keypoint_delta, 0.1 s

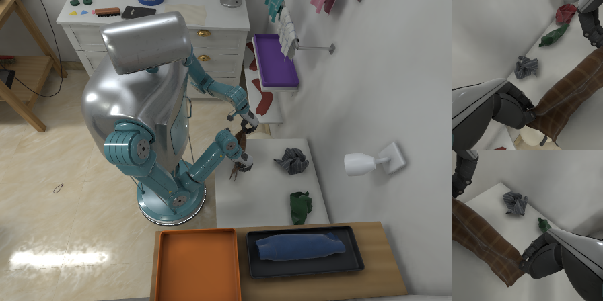R 132 947 476, -15 99 2, 97 15 -19, 0, tips 16 42 123, 21 56 125, 4 55 124. L 170 947 677, -15 99 2, -97 -15 18, 0, tips 15 -42 123, 21 -54 125, 4 -53 124. Base. Camera 1079, 7 86 51, 100 -8 0

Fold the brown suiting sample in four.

R499490510491497497491499499t501511496i499491496m500497498 L486490510490497500490499503t501488496i499512495m500504498 B500500500
